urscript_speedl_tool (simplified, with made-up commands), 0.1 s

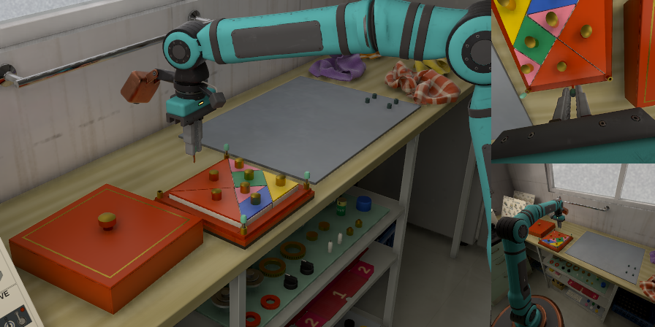R -108 590 1219, 1 100 0, -56 0 -83, 11. Base. Camera 1507, 0 46 89, 100 -1 0

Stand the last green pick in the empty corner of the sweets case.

speedl(in_tool([-0.043, 0.180, 0.023, 0.00, 0.00, 0.00]), a=5)
rq_move(255)
set_base([0.000, 0.000, 0.00])
